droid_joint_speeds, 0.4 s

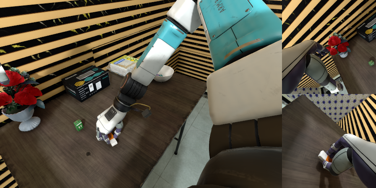R joints -42 127 1 120 7 12 56, 397 -263 40, 10 -3 -99, 27 96 0, 16, tips 15 33 121, 20 64 123, 4 64 123, -12 58 119, -28 60 108. L joints 92 2 -57 93 46 -115 68, 534 -100 353, 0 0 -100, -100 0 0, 93, tips 15 10 122, 21 -103 119, 4 -105 123, -13 -106 119, -28 -102 98. Torso joints 334. Camera 114 -69 503, 47 -63 -62, -80 -60 0

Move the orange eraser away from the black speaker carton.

[-0.26, -0.06, 0.17, -0.06, -0.03, -0.07, -0.08, 0.97, -0.009, -0.071, 0.036, 0.000, 0.052, 0.016, -0.002, 0.029, 0.011, 0.000, 0.003, 0.001, 0.000, 0.000, 0.000, 0.00, 0.00, 0.00, 0.00, 0.00, 0.00, 0.00, 0.00, 0.000, 0.000, 0.000, 0.000, 0.000, 0.000, 0.000, 0.000, 0.000, 0.000, 0.000, 0.000, 0.000, 0.000, 0.000, 0.000]
